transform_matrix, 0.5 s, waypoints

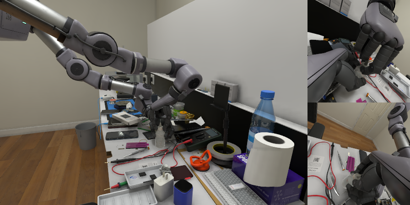R 534 -106 88, 0 1 -100, -83 56 1, 15, tips 16 29 124, 22 60 126, 5 58 125, -12 43 56, -28 40 51. L 536 -105 49, -36 -79 -50, -91 42 -1, 31, tips 17 -25 124, 23 -70 125, 5 -71 125, -12 -43 56, -28 -40 51. Base. Camera 319 -733 378, 28 92 -28, 96 -29 -1
right matrix: -0.564 -0.826 -0.001 0.534 -0.826 0.564 0.007 -0.106 -0.005 0.005 -1.000 0.088; gripper: 0.015; thumb: 0.016 0.029 0.124; index: 0.022 0.060 0.126; middle: 0.005 0.058 0.125; ring: -0.012 0.043 0.056; little: -0.028 0.040 0.051
left matrix: -0.218 -0.907 -0.361 0.536 -0.448 0.422 -0.788 -0.105 0.867 -0.010 -0.498 0.049; gripper: 0.031; thumb: 0.017 -0.025 0.124; index: 0.023 -0.070 0.125; middle: 0.005 -0.071 0.125; ring: -0.012 -0.043 0.056; little: -0.028 -0.040 0.051
base: 0.000 0.000 0.000

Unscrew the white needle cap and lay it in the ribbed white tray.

right matrix: -0.569 -0.822 0.000 0.535 -0.822 0.569 -0.002 -0.106 0.002 -0.002 -1.000 0.087; gripper: 0.001; thumb: 0.015 0.036 0.122; index: 0.021 0.055 0.124; middle: 0.005 0.055 0.124; little: -0.027 0.040 0.051
left matrix: -0.211 -0.906 -0.368 0.530 -0.453 0.424 -0.784 -0.104 0.866 0.001 -0.500 0.042; gripper: 0.016; thumb: 0.020 -0.070 0.102; index: 0.021 -0.043 0.116; middle: 0.005 -0.046 0.114; ring: -0.012 -0.042 0.056; little: -0.027 -0.040 0.051
